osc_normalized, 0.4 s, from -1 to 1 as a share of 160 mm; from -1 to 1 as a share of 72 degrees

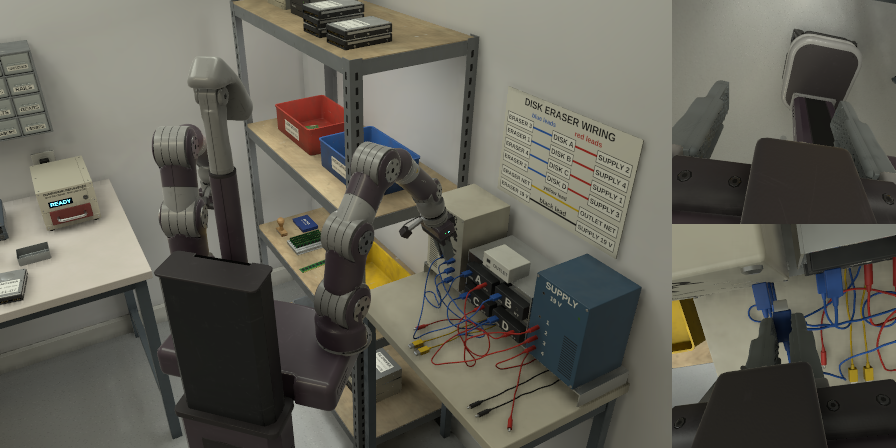R 445 -361 189, 24 -23 -94, -70 -71 0, 15. L 323 258 241, 0 0 -100, 0 -100 0, 94. Base. Camera -995 -553 1138, 81 29 -51, 31 -95 -4

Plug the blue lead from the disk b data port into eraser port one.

[0.125, 0.039, -0.038, 0.000, 0.000, 0.000, 1.00, 0.002, 0.001, -0.001, 0.000, 0.000, 0.000, -1.00, 0.000, 0.000, 0.000]
